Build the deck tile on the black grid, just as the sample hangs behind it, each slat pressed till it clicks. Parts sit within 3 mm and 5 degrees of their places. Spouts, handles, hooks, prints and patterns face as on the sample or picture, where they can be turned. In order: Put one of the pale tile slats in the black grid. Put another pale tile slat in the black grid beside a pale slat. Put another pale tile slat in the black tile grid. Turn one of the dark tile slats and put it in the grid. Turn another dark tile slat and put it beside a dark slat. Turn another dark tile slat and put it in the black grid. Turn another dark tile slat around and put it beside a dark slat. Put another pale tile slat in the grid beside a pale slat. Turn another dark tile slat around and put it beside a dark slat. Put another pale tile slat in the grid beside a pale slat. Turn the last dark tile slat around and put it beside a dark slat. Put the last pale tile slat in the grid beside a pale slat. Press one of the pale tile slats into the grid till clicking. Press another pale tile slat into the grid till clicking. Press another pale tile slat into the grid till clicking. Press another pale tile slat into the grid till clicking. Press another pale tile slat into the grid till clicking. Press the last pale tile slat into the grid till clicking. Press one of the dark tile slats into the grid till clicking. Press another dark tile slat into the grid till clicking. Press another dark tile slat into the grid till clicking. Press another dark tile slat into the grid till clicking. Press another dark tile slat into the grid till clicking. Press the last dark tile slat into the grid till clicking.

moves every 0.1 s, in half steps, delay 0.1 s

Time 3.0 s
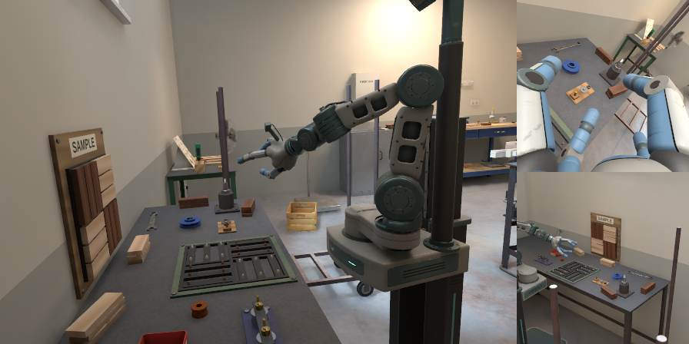C511 R503550529446540574584528547155t500413658i552500662m500587657r482500659e595496451

R473512468499498498500i493500497r519500488
R453520448499494496500i493500497r515500489
R439528432499488493500r511500490
R431532422500482487500r507500492
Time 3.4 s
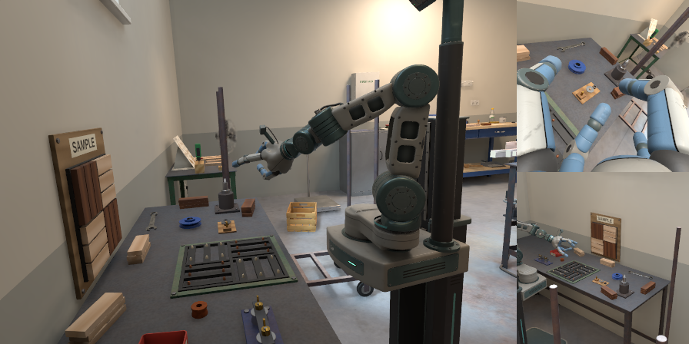C511 R497552523445541573584527548155t500413658i544500659m500587657r505500646e591496453

R428532419498478486500r505500493
R430532418497476484500r503500495
R428532419497474484500
R428532419497474484500
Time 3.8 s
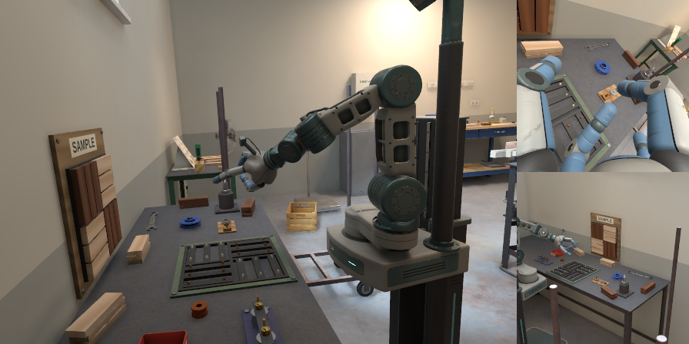C511 R482559506440548564578519560155t500413658i541500658m500587657r512500637e581495454

R427532418497474484500
R427532418497474484500
R428532419497474484500
R428532419497476484500
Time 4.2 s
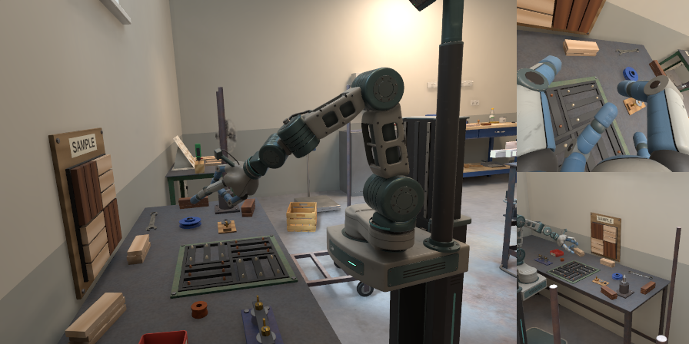C511 R466567488435557551568511573155t500413658i541500658m500587657r513500636e569496452

R430530418498476486500
R427532418498474486500
R428532419495474485500
R428532419495474485500e436526484
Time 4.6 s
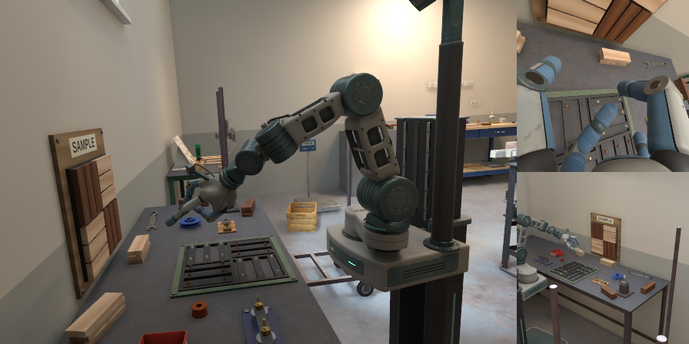C511 R451573471435565539555505584155t500413658i541500658m500587657r513500636e555499449

R428532419497474484500
R428532419497474484500
R427532421495476485500
R427534421495476485500
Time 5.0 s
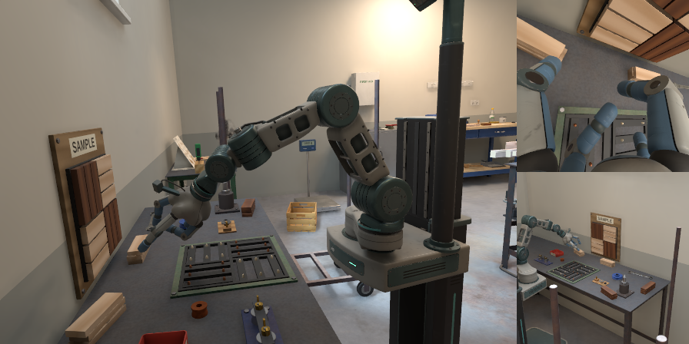C511 R435581453437573526539501592155t500413658i541500658m500587657r513500636e541505445

R428534419497476484500
R427536421498476486500
R427536421497476487500
R431536422497482490500
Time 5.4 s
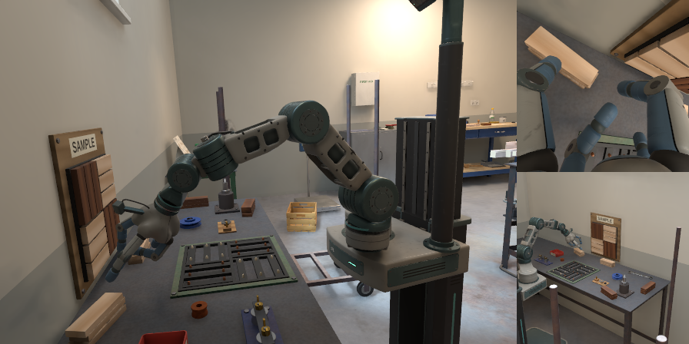C511 R420588436443581514523499597155t500413658i541500658m500587657r513500636e523514442

R436536428498488494500
R449530444
R465520462
R483508480
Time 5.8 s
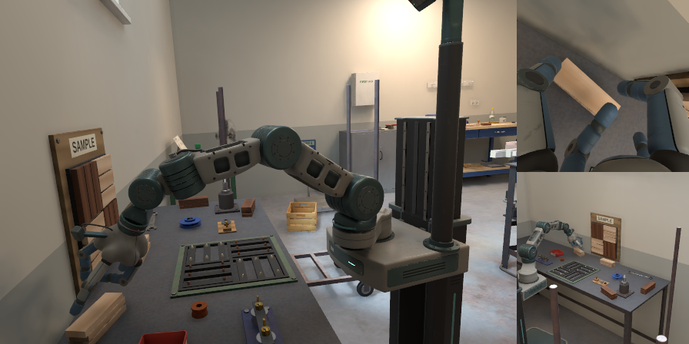C511 R407596421447584508514499599155t500413658i541500658m500587657r513500636e508526437

R495502494
hold
hold
R500514500
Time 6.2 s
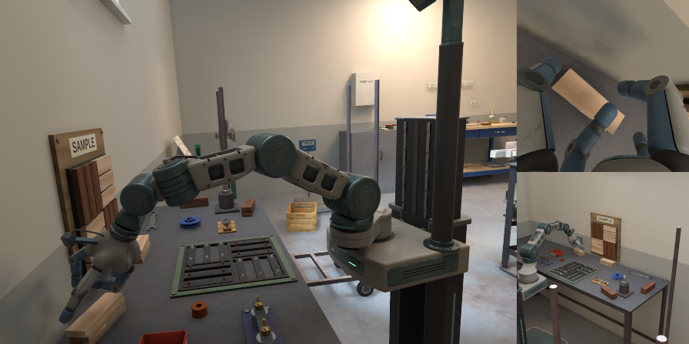C511 R405597418446584508514500599155t500413658i541500658m500587657r513500636e505529436

R500528500
R501540502
R503542500500498500500
R500534500
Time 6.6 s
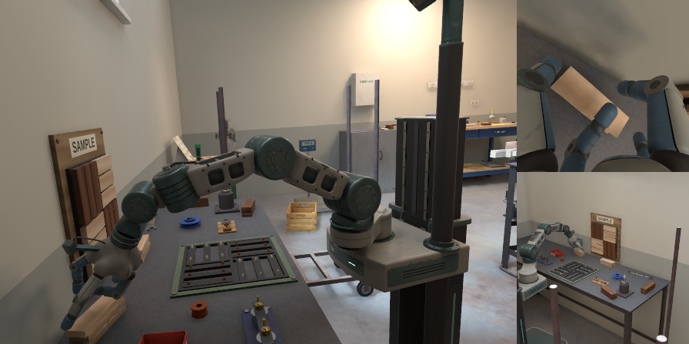C511 R405602418446584508514499599155t500413658i541500658m500587657r513500636e505530436

R500526503
R500514503
R500504500
hold
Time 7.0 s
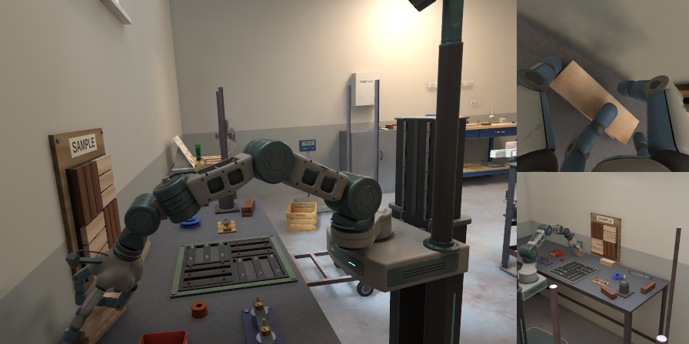C511 R405608419446584508513499599155t500413658i541500658m500587657r513500636e504532436

hold
R500500500t500508500m500494500
hold
Rm500493500
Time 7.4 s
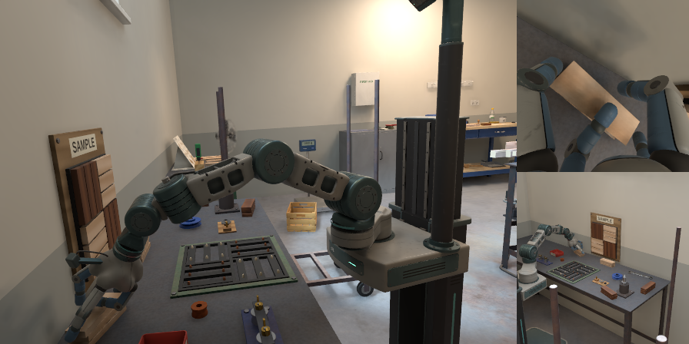C511 R405608418446584507513500599147t500417658i541500658m500584658r513500636e504532436

Rt500503500
Rm500495500
Rt500504500m500494501
Rt500504500m500492501
Rt500505500m500491501
Rt500505501
Rt500506502m500490502
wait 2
R504486507
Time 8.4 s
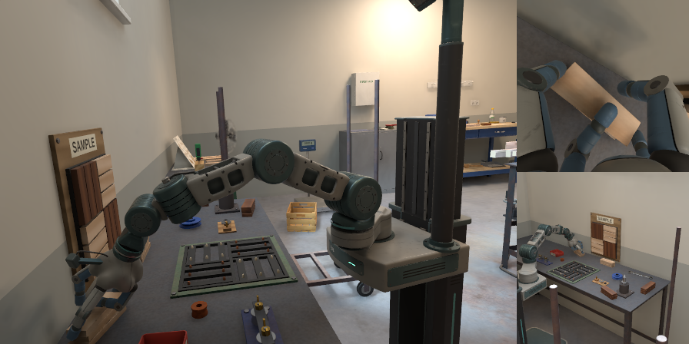C511 R405608418446584507513500599140t500421657i541500658m500579657r513500636e504532436

R510472518e516482507
R521462540
R534462561500498500500
R541464581500494500500
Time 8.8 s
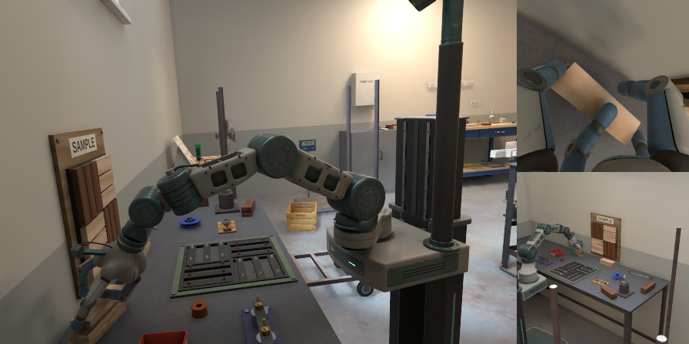C511 R407603422446584507513500599140t500421658i541500658m500579657r513500636e508528437

R546472590499492498500
R547480591499490498500
R547486594502490499500
R548492596502490499500
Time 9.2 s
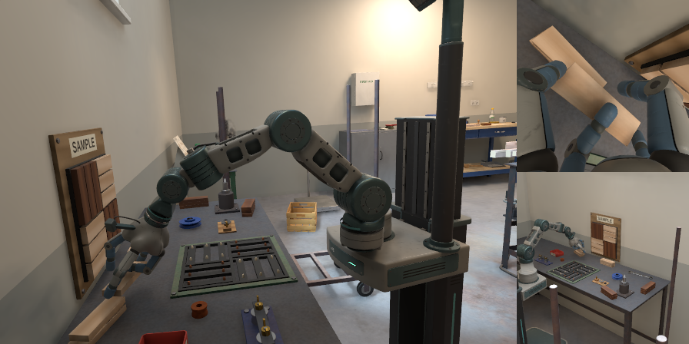C511 R416597440445584504507500600140t500421658i541500658m500579657r513500636e518515448

R550496595499492498500
R550498595499492498500
R548498596500490497500
R548502596502490499500
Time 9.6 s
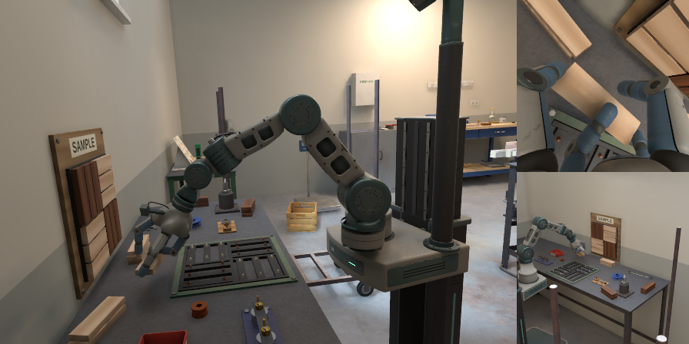C511 R427596460445584500500500600140t500421658i541500658m500579657r513500636e526507458

R547506597500490500500
R547510594499490498500
R547514594500490497500
R548520593502490499500
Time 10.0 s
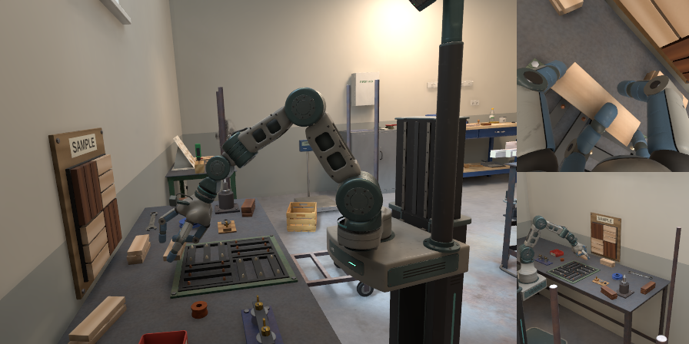C511 R437597480445584496492500600140t500421658i541500658m500579657r513500636e531504468

R547524591500492500500
R543530587499494498500e502514548
R538532578499496498500e499516545
R533528556e497512537
